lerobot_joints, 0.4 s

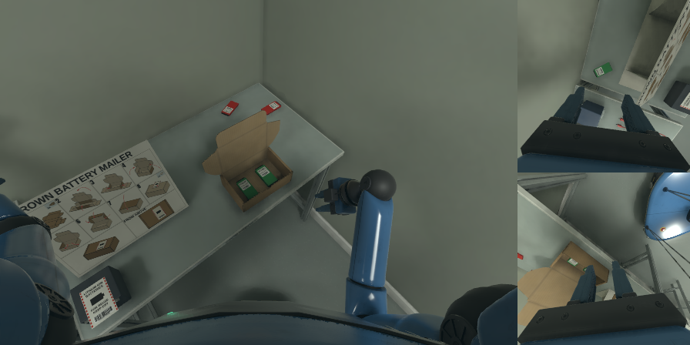R joints 10 -4 122 24 -105 -94, 438 -191 199, 24 36 -90, -96 0 -26, 31. L joints 56 47 74 8 -110 84, 456 712 344, 21 8 -97, -67 -71 -20, 68. Torso joints 826. Base. Head 0 57. Camera 100 0 898, 54 0 -84, 0 -100 0
{"right_j1.pos": 10.4, "right_j2.pos": -4.2, "right_j3.pos": 121.9, "right_j4.pos": 24.2, "right_j5.pos": -105.2, "right_j6.pos": -94.3, "right_grip.pos": 33, "left_j1.pos": 55.7, "left_j2.pos": 46.9, "left_j3.pos": 74.2, "left_j4.pos": 8.2, "left_j5.pos": -110.3, "left_j6.pos": 83.8, "left_grip.pos": 72, "t1.pos": 825.8, "forward.pos": 0.0, "left.pos": 0.0, "turn_left.pos": 0.0, "pan.pos": 0.1, "tilt.pos": 57.3}

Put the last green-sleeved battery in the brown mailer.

{"right_j1.pos": 10.3, "right_j2.pos": -4.3, "right_j3.pos": 122.0, "right_j4.pos": 24.2, "right_j5.pos": -105.2, "right_j6.pos": -94.2, "right_grip.pos": 33, "left_j1.pos": 55.7, "left_j2.pos": 47.0, "left_j3.pos": 74.1, "left_j4.pos": 8.3, "left_j5.pos": -110.2, "left_j6.pos": 83.7, "left_grip.pos": 72, "t1.pos": 825.8, "forward.pos": -67.9, "left.pos": 61.6, "turn_left.pos": -6.1, "pan.pos": 0.2, "tilt.pos": 57.3}
